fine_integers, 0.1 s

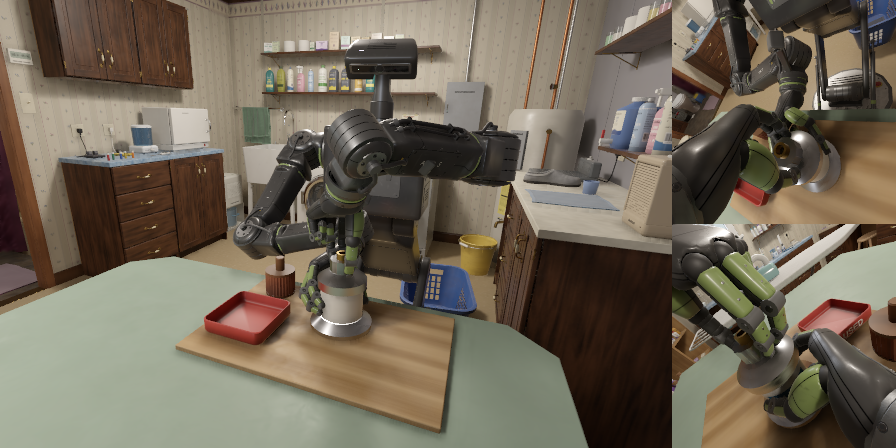R 509 75 52, 68 60 -42, 67 -75 0, 63, tips 16 9 124, 24 86 125, 6 87 125, -10 43 56, -22 41 51. L 510 76 126, 0 2 -100, 79 62 1, 41, tips 15 -18 124, 24 -74 126, 6 -75 126, -10 -43 56, -22 -42 51. Base. Camera 1017 256 355, -89 -34 -29, -36 93 2
50884,7500,5177,-22064,-8448,-14204,6289,1567,851,12421,2363,8570,12514,640,8710,12518,-991,4286,5593,-2195,4134,5088,51017,7616,12582,-13704,-28176,-312,4150,1460,-1803,12435,2378,-7446,12567,589,-7461,12558,-984,-4293,5555,-2188,-4179,5092,0,0,0

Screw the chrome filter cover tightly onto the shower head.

50896,7458,5029,-22066,-8422,-14179,4822,2004,6653,10220,2082,5389,11829,560,5628,11780,-1002,4310,5581,-2158,4136,5082,50924,7615,12508,-7241,-30526,-334,5402,1459,-1262,12437,2382,-8135,12577,588,-8130,12555,-983,-4130,6072,-2140,-3970,5450,-2,-2,0
